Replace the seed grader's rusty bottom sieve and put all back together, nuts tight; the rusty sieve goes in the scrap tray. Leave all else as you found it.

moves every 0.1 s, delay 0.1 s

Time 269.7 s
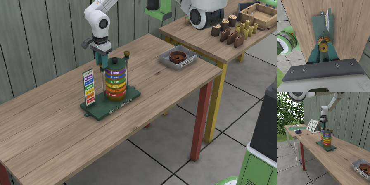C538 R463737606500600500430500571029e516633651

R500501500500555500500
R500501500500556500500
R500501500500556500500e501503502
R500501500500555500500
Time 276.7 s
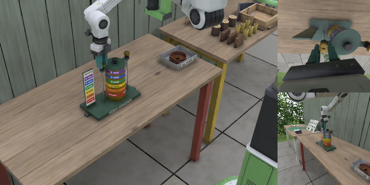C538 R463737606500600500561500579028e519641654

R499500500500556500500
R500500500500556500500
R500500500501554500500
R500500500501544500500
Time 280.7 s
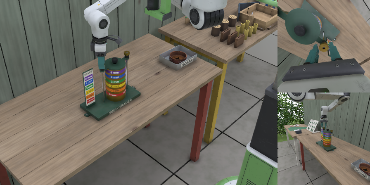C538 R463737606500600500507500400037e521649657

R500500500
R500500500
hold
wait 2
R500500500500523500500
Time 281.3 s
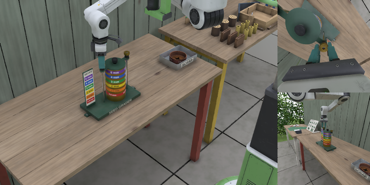C538 R463737606500600500508500400028e521649657

R500500500500546500500
R500500500500555500500
R500500500500556500500
R500500500500556500500e498494498
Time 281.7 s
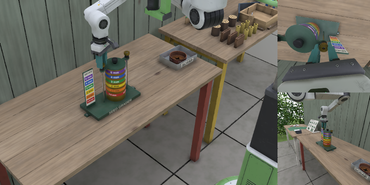C538 R463737606500600500446500416028e521649657

R500500500500555500500
R500500500500555500500
R500500500500556500500
R500500500500556500500
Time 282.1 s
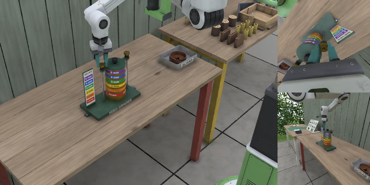C538 R463737606500600500401500483028e520647656

R500500500500556500500
R500500500500556500500
R500500500500556500500
R500500500500556500500
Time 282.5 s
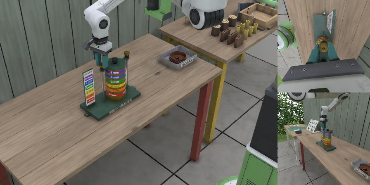C538 R463737606500600500421500562028e520645656

R500500500500556500500
R500500500500555500500
R500500500500555500500
R500500500500556500500
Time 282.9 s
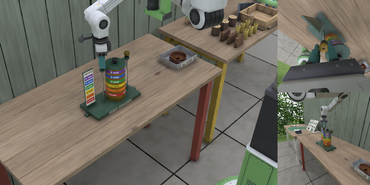C538 R463737606500600500493500600028e519643655

R500500500500556500500
R500500500500556500500
R500500500500556500500
R500500500500556500500
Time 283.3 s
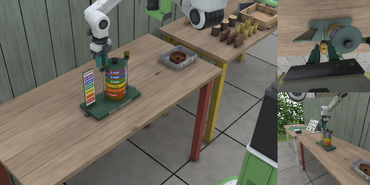C538 R463737606500600500570500572028e519641654

R500500500500556500500e497491496
R500500500500556500500
R500500500500553500500
R500500500500544500500
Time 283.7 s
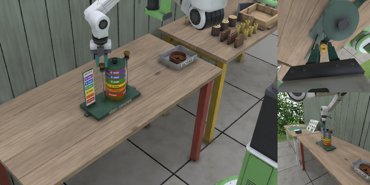C538 R463737606500600500600500497028e517638653

R500500500500532500510
R500500500500517500509
hold
R500500500500501500500
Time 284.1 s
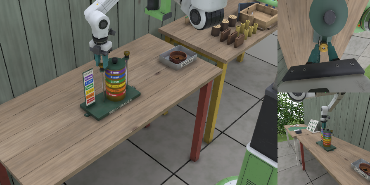C538 R463737606500600500591500459028e517636652

hold
hold
R500500500500496500500
R500499500500477500500
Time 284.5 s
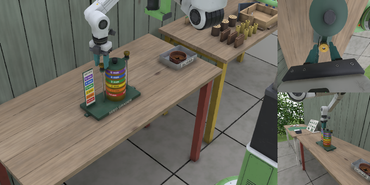C538 R463737606500600500591500459037e517636652

R500499500500456500500
R500500500500446500500
R500500500500445500500
R500500500500445500500
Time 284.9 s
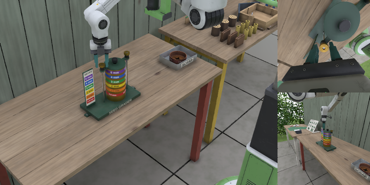C538 R462737606500600500598500522037e517638653

R500500499500444500500
R500499499500444500500
R501499500500445500500
R501500500500445500500
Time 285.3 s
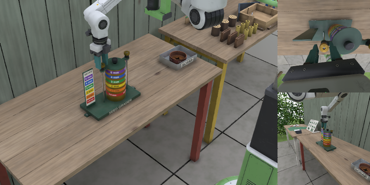C538 R462737606500600500550500587037e518641654

R500500500500444500500
R500500500500444500500
R500499500500445500500
R500499500499445500500
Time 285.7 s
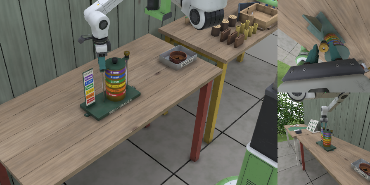C538 R463737606500600501469500595037e519644655

R500500500499444500500
R500500500500444500500
R500500500500445500500
R501500500500445500500
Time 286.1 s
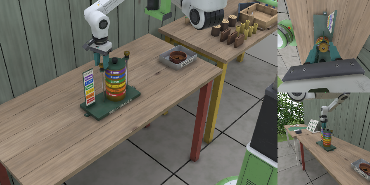C538 R462737606500600500409500541037e520646656

R500500500500445500500
R500499499500444500500
R500499500500444500500
R501500500500445500500
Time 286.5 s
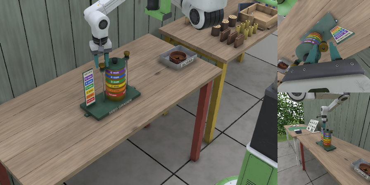C538 R462737606500600500408500460037e520647656

R500500500500445500500
R500500500500444500500
R500499500500446500500
R500499500500456500500
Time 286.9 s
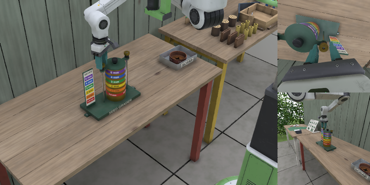C538 R463737606500600500468500405037e521649657

R500500500500468500480
R500500500500482500500
R500500500500493500500
hold
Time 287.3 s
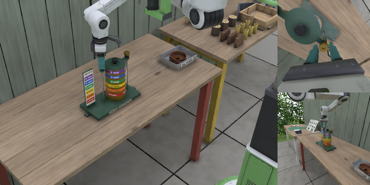C538 R462737606500600500508500400037e521649657

hold
hold
hold
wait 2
R501500500500523500500
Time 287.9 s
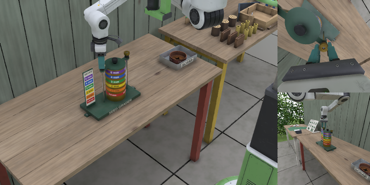C538 R462737606500600500508500400028e521650657

R501500500500546500500
R501500500500555500500
R501500500500556500500
R500500499500556500500e499494499
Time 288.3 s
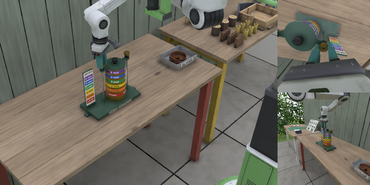C538 R462737606500600500456500410028e521649657

R500500499500555500500
R500500499500555500500
R500500499500556500500
R500500499500556500500
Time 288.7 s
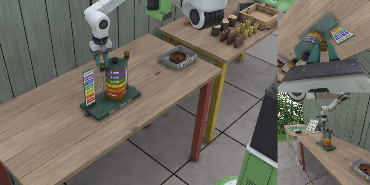C538 R463737606500600500404500473028e520647656

R500500499500556500500
R500500499500556500500
R500500499500556500500
R499500499500555500500
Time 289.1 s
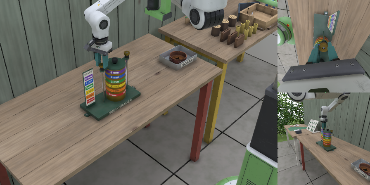C538 R463737606500600500416500553028e520646656

R499500499500555500500
R499500499500556500500
R499500500500556500500
R499500500500556501500
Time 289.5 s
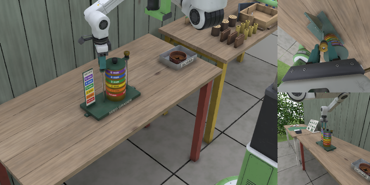C538 R463737606500600500483500599028e519644655

R499500500500556501500e498491497
R499500500500556500500
R499500500500556500500
R499500500500556500500
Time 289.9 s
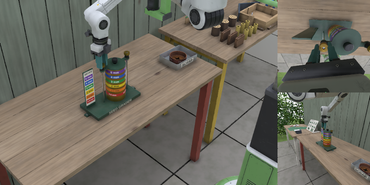C538 R463737606500600500562500579028e518641654

R499500500500556500500
R499500501500555500500
R500500501501553500500
R500500501501544500500
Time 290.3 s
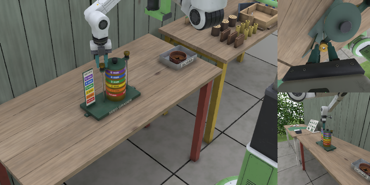C538 R463737606500600499600500507028e518639653

R500500500500532500510
R500499500500518500509
hold
hold
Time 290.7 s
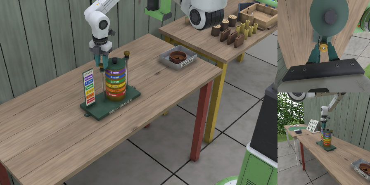C538 R463737606500600500591500459028e517637652

hold
R500500500
R500500500500496500500
R500500500500477500500
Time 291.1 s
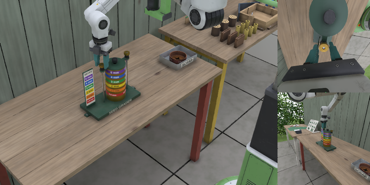C538 R463737606500600500591500458037e517636652

R500500500500456500500
R500500500500447500500
R500499500500445500500
R500499500500444500500
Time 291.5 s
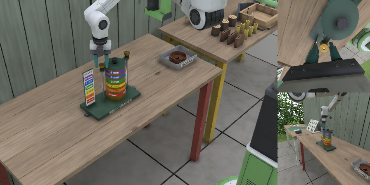C538 R462738606500600500599500511037e518639653

R500500500500444501500
R500500500500445501500
R501500500500445500500
R501500500500444500500
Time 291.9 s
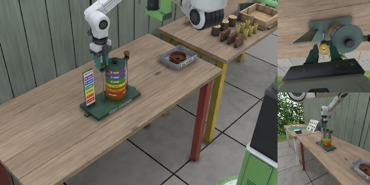C538 R462737606500600500558500581037e519642654

R500500500500444500500
R500499500500445500500
R500499499500445500500
R500500499500445500500
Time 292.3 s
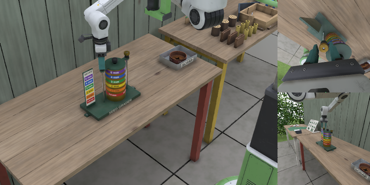C538 R462737606500600500479500598037e519644655

R500500500500444500500
R500500500500444500500
R501499500500445500500
R500499500500445500500
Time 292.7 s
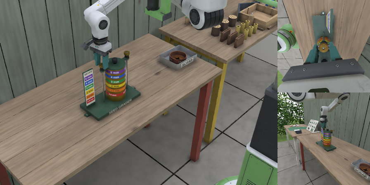C538 R462738606500600500413500550037e520646656

R500500500500444500500
R500500500500444500500
R501500500500445500500
R501500500500445500500
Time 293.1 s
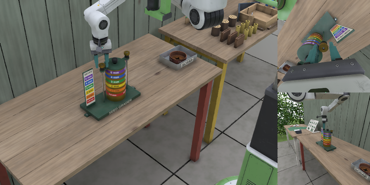C538 R462737606500600500405500469037e520648656

R500500500500445500500
R500499500500445500500
R500499500500446500500
R500500500500456500500
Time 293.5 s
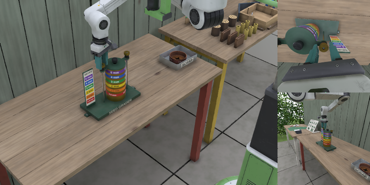C538 R463737606500600500458500409037e521649657

R500500500500468500480
R500500500500482500500
R500499499500492500500
hold
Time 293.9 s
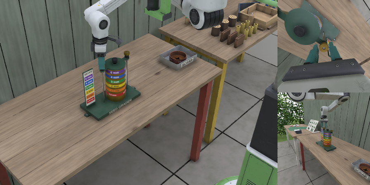C538 R463737606500600500507500400033e521650657

R500499500
hold
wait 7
R500498500500524500500
R500499500500548500500
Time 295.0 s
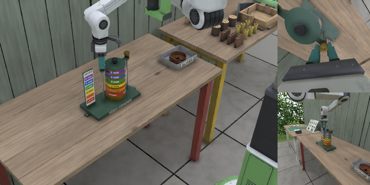C538 R463737606500600500504500400028e521650657

R500499500500557500500
R500499500500558500500
R500499500500558500500e498493498
R500499500500557500500
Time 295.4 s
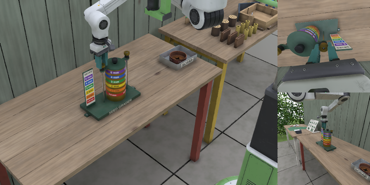C538 R463738606500600500428500431028e521649657

R500499500500558500500
R500498500500558500500
R500498500500558500500
R500498499500558500500
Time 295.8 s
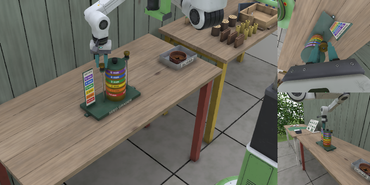C538 R463738606500600500400500509028e520647656

R500498499500557500500
R500498500500557500500
R500499500500558500500
R500499500500558500500
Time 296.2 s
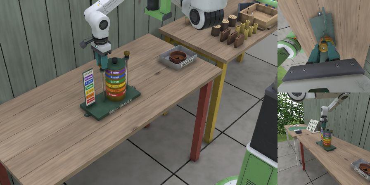C538 R463738606500600500442500582028e520645656

R499499500500558500500
R499499500500558500500
R499499500500558500500
R499499500500558500500
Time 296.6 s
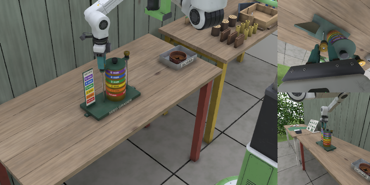C538 R463738606500600500524500597028e519643655

R500499500500558500500
R500499500500557500500
R500499500500550500500
R500499500500541500500
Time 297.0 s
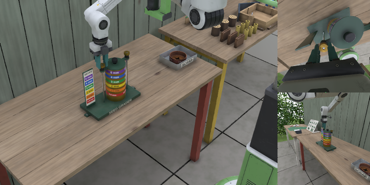C538 R463738606500600500588500547028e518641654

R500498500500527500500
R500498500500516500500
R500498500500511500500
R500498500500510500500
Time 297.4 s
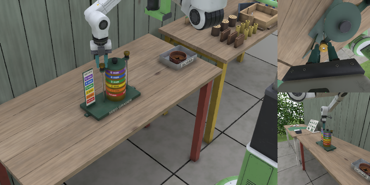C538 R463738606500600500599500513028e518640654

R500499500501510500500
R500499500501510500500
R500499500500510500500
R500499500500510500500
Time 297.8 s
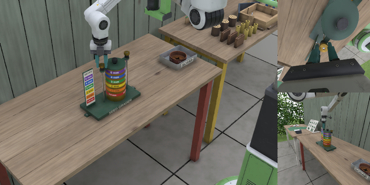C538 R463738606500600500600500500028e518639653

R500499500500509500500
R500499500500508500500
R500499500500509500500
R500499500500510500500
